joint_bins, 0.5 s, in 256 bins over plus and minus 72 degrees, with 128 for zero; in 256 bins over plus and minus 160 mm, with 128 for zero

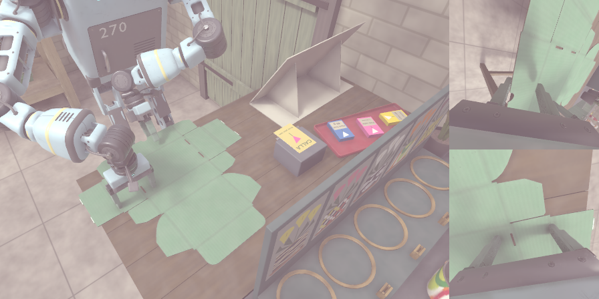R joints 82 38 -77 82 69 -82 40, 539 -249 15, 1 0 -100, 5 -100 0, 100. L joints 92 -10 -115 100 -142 91 33, 360 -97 15, 57 2 -82, 82 3 57, 50. Torso joints 459. Base. Camera 1098 -353 736, -54 42 -73, 61 79 0

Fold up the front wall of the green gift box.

128 128 128 127 128 128 128 232 138 133 140 131 140 128 117 109 128 128 128 128
